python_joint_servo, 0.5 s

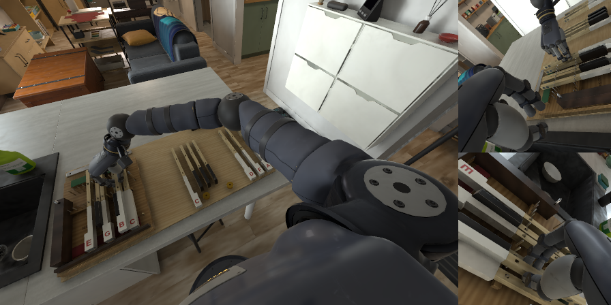R joints 77 8 -91 68 98 -47 -32, 555 124 987, 2 3 -100, 9 99 4, 6, tips 15 36 124, 24 57 125, 6 58 125, -10 42 56, -22 42 51. L joints 73 75 -68 70 137 -80 -78, 520 441 1132, 11 -27 -96, -35 89 -29, 14, tips 15 -32 124, 23 -61 125, 6 -61 125, -10 -40 66, -21 -39 59. Torso joints 795. Base. Camera 113 -41 1500, 51 -34 -79, -55 -83 0
right.servo_j([1.350, 0.131, -1.595, 1.191, 1.708, -0.820, -0.554])
right.gripper.move(0.006)
right.move_thumb(0.015, 0.036, 0.124)
right.move_index(0.024, 0.057, 0.125)
right.move_middle(0.006, 0.058, 0.125)
right.move_ring(-0.010, 0.042, 0.056)
right.move_little(-0.022, 0.042, 0.051)
left.servo_j([1.273, 1.307, -1.194, 1.215, 2.387, -1.395, -1.370])
left.gripper.move(0.014)
left.move_thumb(0.015, -0.032, 0.124)
left.move_index(0.023, -0.061, 0.125)
left.move_middle(0.006, -0.061, 0.125)
left.move_ring(-0.010, -0.040, 0.066)
left.move_little(-0.021, -0.039, 0.059)
torso.move(0.795)
base.move(0.000, 0.000, 0.000)

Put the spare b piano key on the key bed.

right.servo_j([1.340, 0.127, -1.595, 1.181, 1.705, -0.816, -0.563])
right.gripper.move(0.009)
right.move_thumb(0.015, 0.034, 0.124)
right.move_index(0.024, 0.059, 0.125)
right.move_middle(0.006, 0.059, 0.125)
left.servo_j([1.273, 1.306, -1.194, 1.213, 2.387, -1.396, -1.370])
left.move_thumb(0.015, -0.033, 0.124)
left.move_little(-0.021, -0.039, 0.060)
